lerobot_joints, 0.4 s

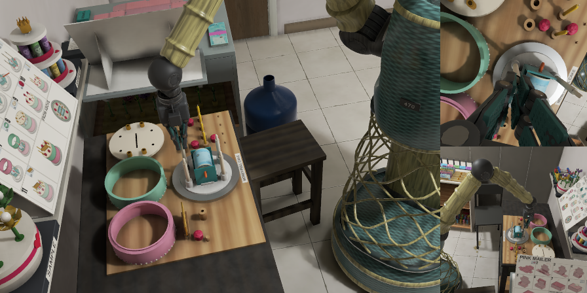R joints 153 15 -14 103 -10 -47 -62, 693 -455 161, 0 0 -100, -76 65 0, 6. Torso joints 520. Camera 1337 366 1104, -50 -52 -69, -64 76 -11
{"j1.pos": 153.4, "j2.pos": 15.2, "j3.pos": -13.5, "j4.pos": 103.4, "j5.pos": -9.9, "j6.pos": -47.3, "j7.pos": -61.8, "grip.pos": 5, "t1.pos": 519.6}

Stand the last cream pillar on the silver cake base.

{"j1.pos": 152.6, "j2.pos": 15.4, "j3.pos": -13.4, "j4.pos": 103.6, "j5.pos": -10.0, "j6.pos": -46.3, "j7.pos": -61.8, "grip.pos": 0, "t1.pos": 519.5}
